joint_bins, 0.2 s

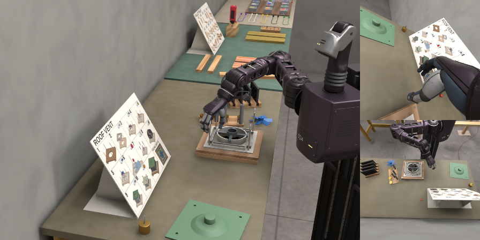R joints 86 110 -87 142 78 -51 20, 322 -311 167, 3 1 -100, 96 27 3, 53, tips 13 6 105, 20 72 105, 5 72 105, -8 33 56, -18 33 50. Torso joints 680. Base. Camera 920 1179 951, -27 -86 -43, -96 29 2

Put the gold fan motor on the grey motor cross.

125 87 129 125 100 114 171 170 128 128 128 128 128 128 128 128 128 128 128 128 128 128 128 128 128 128 128
